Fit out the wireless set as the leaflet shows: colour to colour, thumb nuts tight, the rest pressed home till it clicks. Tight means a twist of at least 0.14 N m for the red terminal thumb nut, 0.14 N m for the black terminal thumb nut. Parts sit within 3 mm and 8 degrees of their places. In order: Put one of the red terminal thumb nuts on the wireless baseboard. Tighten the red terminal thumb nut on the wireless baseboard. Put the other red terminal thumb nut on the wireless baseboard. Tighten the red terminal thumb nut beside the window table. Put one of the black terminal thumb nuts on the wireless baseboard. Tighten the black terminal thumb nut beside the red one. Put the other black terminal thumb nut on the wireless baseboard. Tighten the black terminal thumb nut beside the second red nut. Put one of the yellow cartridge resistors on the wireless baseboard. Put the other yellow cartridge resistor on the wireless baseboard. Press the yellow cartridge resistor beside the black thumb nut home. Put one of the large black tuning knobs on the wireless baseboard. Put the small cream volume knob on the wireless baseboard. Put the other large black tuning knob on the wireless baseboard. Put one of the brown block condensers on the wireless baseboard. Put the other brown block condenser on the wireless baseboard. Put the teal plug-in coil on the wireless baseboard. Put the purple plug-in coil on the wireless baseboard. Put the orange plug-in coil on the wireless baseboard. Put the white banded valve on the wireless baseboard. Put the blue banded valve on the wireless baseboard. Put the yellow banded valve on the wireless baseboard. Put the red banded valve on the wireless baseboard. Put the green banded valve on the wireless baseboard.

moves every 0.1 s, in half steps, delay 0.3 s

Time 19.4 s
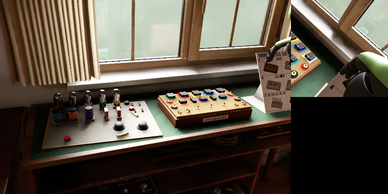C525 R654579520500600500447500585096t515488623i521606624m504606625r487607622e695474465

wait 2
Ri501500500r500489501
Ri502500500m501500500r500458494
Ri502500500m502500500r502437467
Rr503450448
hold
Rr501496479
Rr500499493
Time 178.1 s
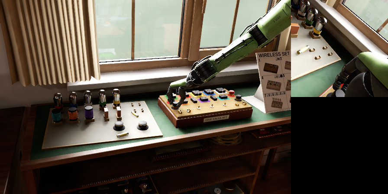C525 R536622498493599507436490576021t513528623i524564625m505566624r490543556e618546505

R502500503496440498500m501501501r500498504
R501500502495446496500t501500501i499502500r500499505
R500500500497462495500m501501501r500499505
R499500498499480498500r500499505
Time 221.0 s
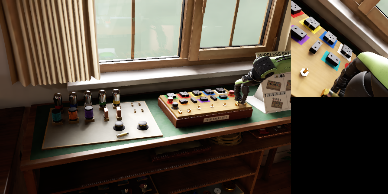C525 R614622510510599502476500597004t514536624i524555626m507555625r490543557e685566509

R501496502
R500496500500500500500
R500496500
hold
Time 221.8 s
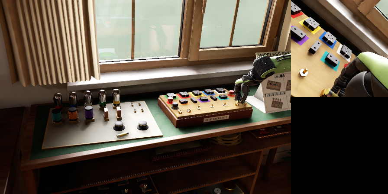C525 R614622510510599503476500597004t514536624i524556626m507555625r490543557e685566510

R500498500500500500500
hold
hold
hold
R501504502t502516495i499491497m499494497
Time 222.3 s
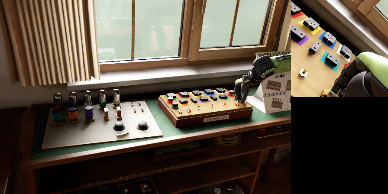C525 R614622510510599503476500597003t514536624i523556626m506555625r490543556e685566510

R501508502r500500501
R502512499r500499502
R502516499497500499500
R501518502i497490496
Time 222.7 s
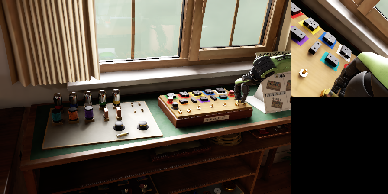C525 R614622510510599503476500597003t514536624i524555626m506555625r490543556e685566510

R501518502t503516494
hold
hold
R504506502
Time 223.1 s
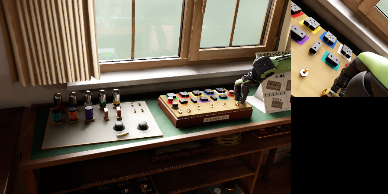C525 R614622510510599502476500597003t513537624i524556626m506555624r490542558e685566509

R503498501502500499500
R501496502
R503496501
R502496499
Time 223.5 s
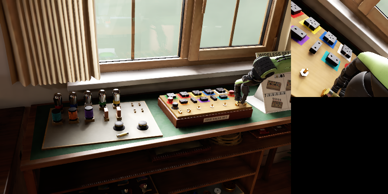C525 R614622510510599502476500597003t513537624i524556626m506556625r490542558e685566509

hold
hold
R500504500t503517494i498489496m500493496
R500508500t503518493
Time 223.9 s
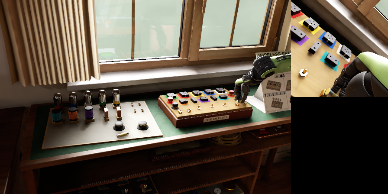C525 R614622510510599503476500597003t513537624i524556626m506555625r490542558e685566510

R500514500497500499500t503519493i497488496m500492496
R500518500
R501520502
R501522502
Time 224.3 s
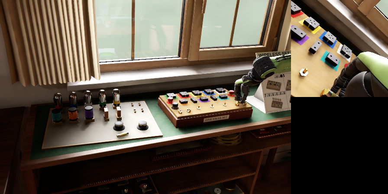C525 R614622510510599503476500597003t513537624i524556626m506555624r490542558e685566510

hold
hold
R502508503
R502498503502500499500
R502496503
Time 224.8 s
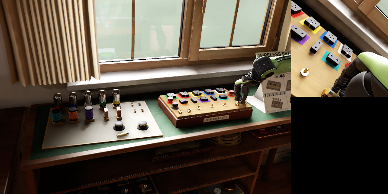C525 R614622510510599502476500597003t512538623i523556626m506556624r490542558e685566509

R503496501
hold
hold
Rt504520493i498488495r500501499
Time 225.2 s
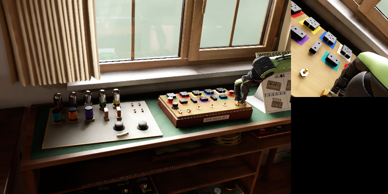C525 R614622510511599503476500597002t513538624i523556626m507555625r490542558e685566510

Rt504521491i498487494m499491495
Rt505523491i498486494m499490495
R501500502t504521492i497487495
R502500503t504520492i497488495m499491495r500500499
Rt504519493m499491496
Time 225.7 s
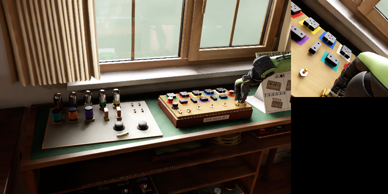C525 R614622510511599503476500597002t513538624i524555626m507555625r490543557e685566510

Rt504518493i497489496m499492496
R502504503
R502508503
R503510501t503517494
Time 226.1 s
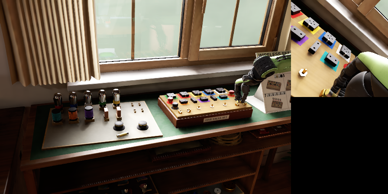C525 R614621510511599503476500597002t513538624i525555626m507555625r490543556e685566510

R503512501m499493497
R501516502497500499500
R501518502
hold
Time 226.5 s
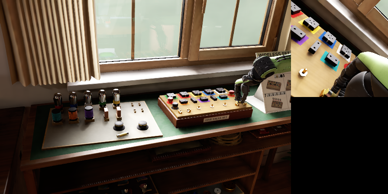C525 R614622510510599503476500597002t514538624i524556626m507555625r490543556e685566510

hold
R504506502500500500500
R504498502
R504496502502500499500
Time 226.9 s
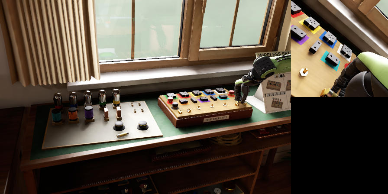C525 R614622510510599502476500597002t513538624i524556626m506555625r490543556e685566509

R506496501
hold
hold
hold
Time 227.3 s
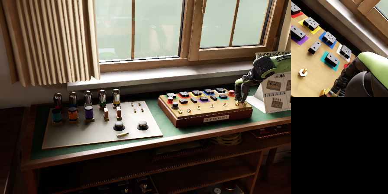C525 R614622510511599503476500597002t513538624i524556626m506555625r490543556e686566510

R504504502
R504506502
R504506502
R504508502
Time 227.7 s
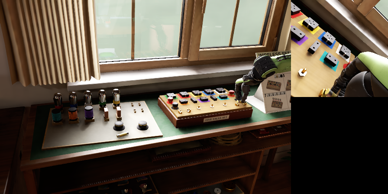C525 R615621510510599503476499597002t513538624i524556626m506555625r490543556e686566510

R504508502t501512496i498491497m500495497
R504510502500500500500t501506498i499494498m500497499r500500501
R503512501r500499503
R503514501499500498500
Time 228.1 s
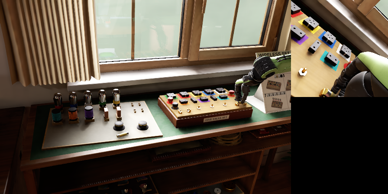C525 R615622511510599503476500597001t514538624i524555626m506555625r490543556e686566510

Rt500507498i499494498m500498499r500499503
hold
hold
R503504501r500499501
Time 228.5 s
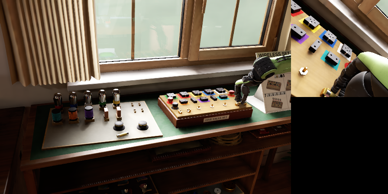C525 R615623511510599502475500597002t514537624i524556626m506555625r490542559e686566510

R501498502r500499501
R501496502r500500501
Rt499507498i499495498r500500501
hold
R502498499500500500500
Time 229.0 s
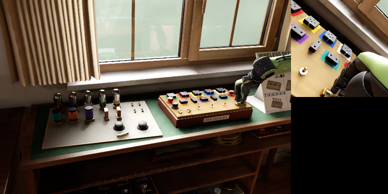C525 R615623511511599503476500597002t514537624i524555626m507555625r490541561e686566510

hold
R500500500t502505499i499495498
hold
Rt502500500i499499499m500501500r500500501
R500500500501502502500t502494501i500505500m500505501r500499503
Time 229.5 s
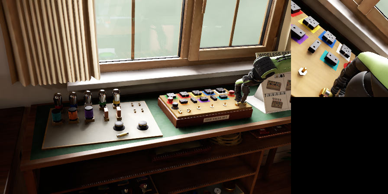C525 R615622511511599503476500597000t513541623i524554626m507554625r490541562e686566510

Rt501490501i501509500m500508501r500499504
R500498500500500500500t501489501i500509500
R499488498502498499500m500504500
R498470497504498502500t500497500
R498448497506494508500
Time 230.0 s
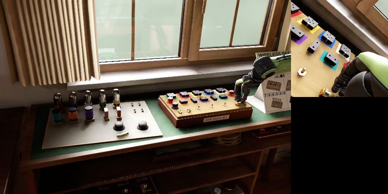C525 R615622511510599503477500597010t515535624i524559625m507560625r490540565e686566510

R501430494508490512500t500501500
R503418491509486513500
R505410489510484515500t500497500i500503500m500503500
R507410486510484515500t500497500
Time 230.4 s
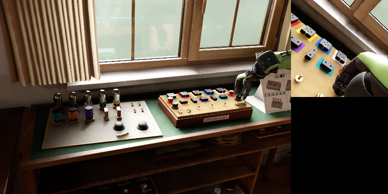C525 R614614510506600506473496596017t515530624i524563625m507563625r490540566e686564513

R509414484510484515500
R510430483509484513500
R512448485505486511500
R508472490
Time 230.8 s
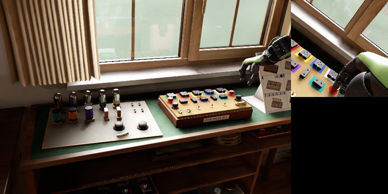C525 R615594508494599514463485592022t515528624i524566625m507565625r490540566e687555522

hold
hold
hold
hold
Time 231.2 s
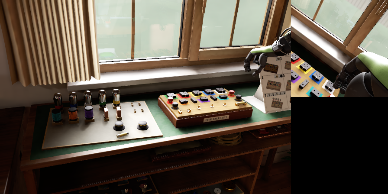C525 R617585505486598516457479588023t515528624i524566625m507566625r490540566e686548528

B503500500
B510500500
B519500500
B527500500
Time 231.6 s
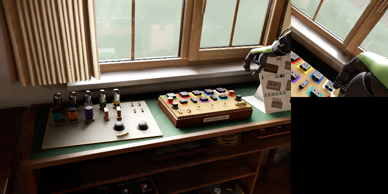C525 R617585505486598516457479588023t515528624i524566625m507566625r490540566e686548528

B534500500
B540500500
B546500500
B552500500
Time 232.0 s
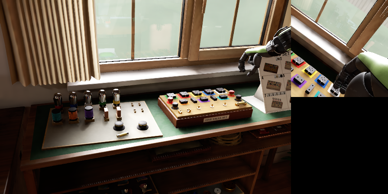C525 R608585503486598516457479588023t515528624i524566625m507566625r490540566e679548526

B557500500
B562500500
B565500500
B568500500
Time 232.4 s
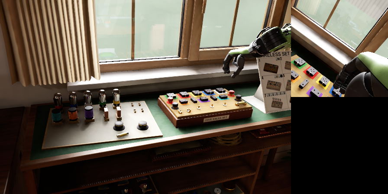C525 R588585496486598516457479588023t515528624i524566625m507566625r490540566e661548520

B570500501
B572500501
B572500500
B571500500
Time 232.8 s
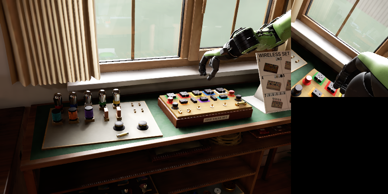C525 R560585487486598516457479588023t515528624i524566625m507566625r490540566e634548511

B569500500
B566500500
B563500500
B560500500
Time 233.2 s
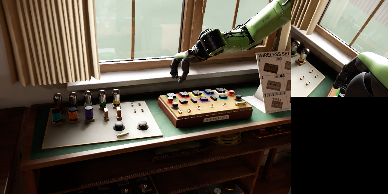C525 R530585477486598516457479588023t515528624i524566625m507566625r490540566e604548501

B555500500
B549500500
B543500500
B537500500
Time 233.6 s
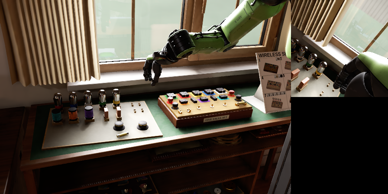C525 R504585469486598516457479588023t515528624i524566625m507566625r490540566e577548493

B530500500
B523500501
B515500500
B507500500
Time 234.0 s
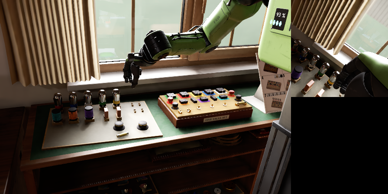C525 R487585463486598516457479588023t515528624i524566625m507566625r490540566e559548487

hold
hold
hold
hold
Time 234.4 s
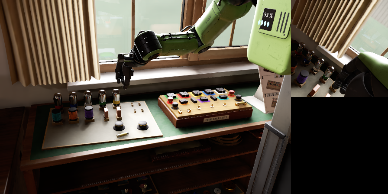C525 R482585462486598516457479588023t515528624i524566625m507566625r490540566e552548485

hold
R500504500
R502514499e500514500
R502526499e500530500
